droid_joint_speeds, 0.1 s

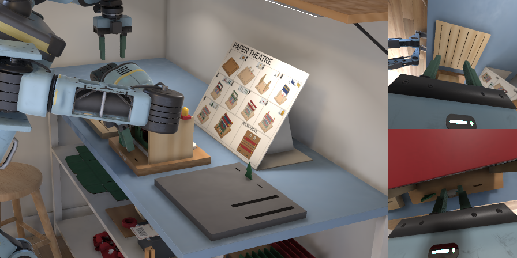R joints 109 17 -94 120 61 -92 99, 405 -11 825, 28 2 -96, 7 -100 0, 25. L joints 148 60 -105 114 107 -94 -34, 449 302 1002, -1 0 -100, 100 6 -1, 55. Torso joints 371. Base. Camera -74 -1633 1535, 36 86 -36, 93 -37 3

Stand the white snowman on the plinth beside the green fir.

[-0.02, 0.00, -0.02, -0.01, -0.03, 0.01, 0.00, 1.00, 0.00, 0.00, 0.00, 0.00, 0.00, 0.00, 0.00, 0.50, 0.000, 0.000, 0.000, 0.00]
